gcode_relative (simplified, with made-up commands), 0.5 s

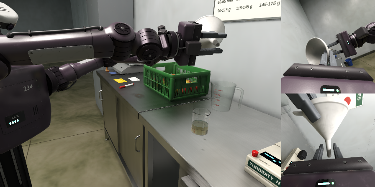R 763 181 1276, 86 52 1, 11 -19 98, 33. L 685 246 1281, 64 -72 27, -55 -67 -50, 6. Camera 747 -391 1307, -35 88 -33, 93 36 -1

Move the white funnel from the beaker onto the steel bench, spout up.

T1 G91 G1 X3.0 Y1.3 Z0.4
T2 G91 G1 X-0.1 Y-0.5 Z0.2 A0.0 B0.0 C0.0 S0.0
